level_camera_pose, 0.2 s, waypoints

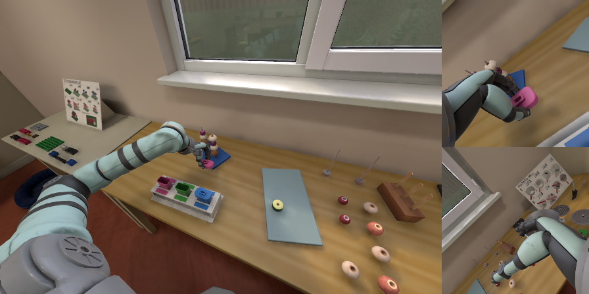R 480 219 -60, -32 29 90, 92 31 23, 81, tips 13 -10 103, 18 89 104, 3 90 105. L -100 453 420, 14 98 -15, -37 -9 -93, 30, tips 14 -17 105, 18 -59 105, 4 -59 105. Base. Head 29 33. Camera 562, -6 67 74, 100 8 0
R620555235468529590592531523081t500500500i500500500m500500500 L475613355514598485463491407030t500500500i500500500m500500500 B500500500 E500500

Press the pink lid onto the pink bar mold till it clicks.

L463613353513598488464493407015t503473492i499519494m500509497 B500501500
